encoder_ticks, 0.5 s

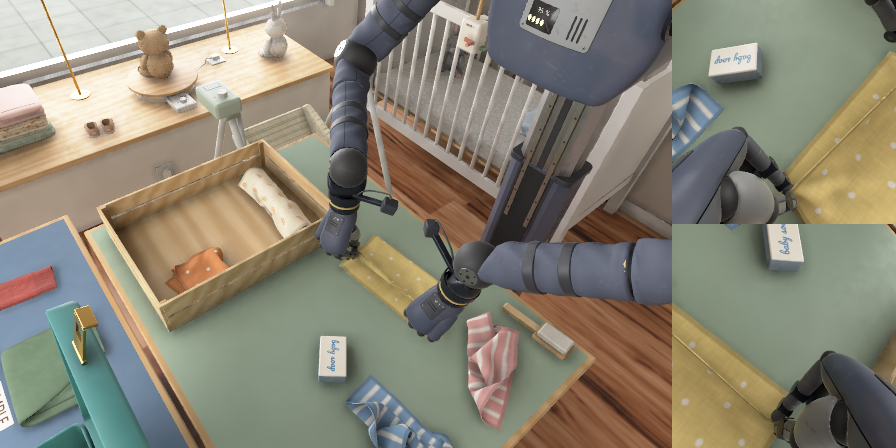R joints 24 29 -56 92 34 -75 42, 405 -122 838, -49 0 -87, 86 14 -48, 0, tips 9 40 124, 17 48 125, 7 45 63, -10 43 56, -22 42 51. L joints 62 31 -113 92 53 -44 70, 397 86 838, -49 -7 -87, -86 23 46, 0, tips 12 -41 125, 17 -51 125, 6 -45 63, -10 -43 56, -22 -41 51. Torso joints 878. Base. Camera 872 328 1604, -46 -51 -72, -76 65 3
2319,2381,1408,3094,2430,1200,2524,0,9,40,124,17,48,125,7,45,63,-10,43,56,-22,42,51,2751,2401,764,3094,2652,1551,2848,0,12,-41,125,17,-51,125,6,-45,63,-10,-43,56,-22,-41,51,878,0,0,2048

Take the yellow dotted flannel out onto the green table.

2337,2354,1408,3023,2457,1206,2490,0,17,59,117,21,30,116,7,45,63,-10,43,55,-21,41,52,2745,2374,762,3022,2743,1572,2768,0,17,-62,118,21,-31,116,6,-45,63,-11,-43,56,-21,-41,51,878,0,0,2048
